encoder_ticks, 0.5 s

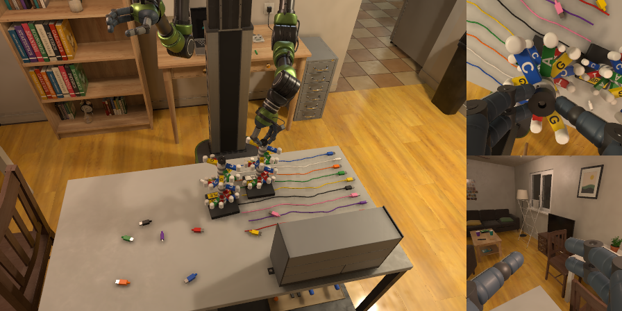R joints 28 8 141 35 -70 68, 569 -438 1457, 81 -58 -3, -57 -81 14, 44, tips 0 -31 146, 12 30 147, -12 30 146. L joints -16 32 65 32 -71 125, 662 -6 1041, 1 0 -100, 38 -92 0, 19, tips 0 18 143, 12 -18 145, -12 -18 146. Torso joints 822. Base. Camera 1475 -298 1837, -68 15 -72, 19 98 2
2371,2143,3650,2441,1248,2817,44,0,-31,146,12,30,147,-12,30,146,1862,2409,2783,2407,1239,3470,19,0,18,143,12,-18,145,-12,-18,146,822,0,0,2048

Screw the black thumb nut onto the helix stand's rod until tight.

2371,2144,3649,2441,1247,2817,44,0,-31,146,12,30,147,-12,30,146,1877,2469,2673,2494,1096,3185,3,0,-8,130,12,2,137,-12,3,137,822,0,0,2048
